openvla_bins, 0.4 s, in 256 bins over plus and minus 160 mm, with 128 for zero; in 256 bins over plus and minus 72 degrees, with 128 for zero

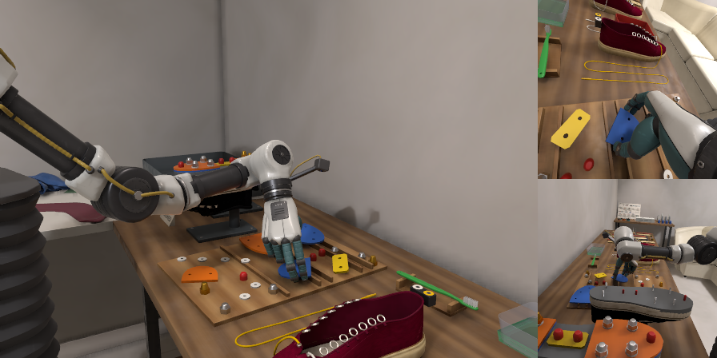R 62 173 910, 24 90 37, -6 39 -92, 63, tips 15 9 124, 24 87 125, 6 87 125, -10 40 64, -21 39 58. Base. Camera 418, -1 -97 -24

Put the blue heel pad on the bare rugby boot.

128 124 127 128 128 128 115 128 130 128 128 125 128 128 125 128 128 128 125 128 128 127 128 128 128
